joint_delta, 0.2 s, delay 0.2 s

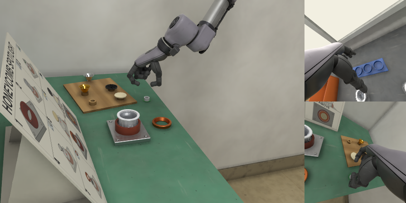R joints -56 43 103 -24 -37 101, 172 -515 67, -1 0 -100, 72 -69 -1, 19, tips 15 23 108, 23 71 109, 5 43 74, -11 40 66, -27 38 59. L joints 24 24 90 24 -76 0, 592 424 255, 0 0 -100, -100 0 0, 96, tips 15 12 123, 26 -105 124, 5 -106 125, -16 -106 122, -40 -102 103. Torso joints 588. Base. Camera 656 225 437, -52 -74 -43, -83 55 6

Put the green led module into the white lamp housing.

R524465436483500556494t500505499i500494499m500500498r500500500l500500500 L500500500499500500500 B500500500
